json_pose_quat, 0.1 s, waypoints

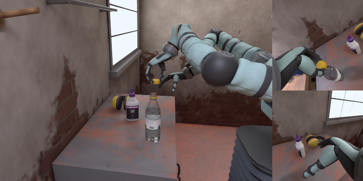R 504 -187 1072, 52 46 -72, 67 -75 0, 81, tips 13 -11 103, 18 89 104, 3 90 105. L 545 -26 1161, 0 0 -100, -92 -39 0, 25, tips 14 -18 105, 20 -55 105, 6 -56 105. Camera 488 734 1383, 17 -93 -33, -98 -18 -1
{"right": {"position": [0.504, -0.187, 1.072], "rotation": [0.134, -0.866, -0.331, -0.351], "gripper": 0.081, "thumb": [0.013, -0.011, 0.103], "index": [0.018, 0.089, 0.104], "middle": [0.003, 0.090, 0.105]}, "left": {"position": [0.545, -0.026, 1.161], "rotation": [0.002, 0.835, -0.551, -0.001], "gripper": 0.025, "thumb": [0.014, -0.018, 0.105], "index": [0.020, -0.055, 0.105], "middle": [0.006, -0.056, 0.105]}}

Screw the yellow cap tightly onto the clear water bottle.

{"right": {"position": [0.501, -0.177, 1.071], "rotation": [0.122, -0.873, -0.308, -0.358], "gripper": 0.080}, "left": {"position": [0.546, -0.016, 1.161], "rotation": [-0.002, 0.849, -0.529, -0.003], "gripper": 0.011, "thumb": [0.015, -0.028, 0.103], "index": [0.019, -0.049, 0.104], "middle": [0.005, -0.052, 0.103]}}
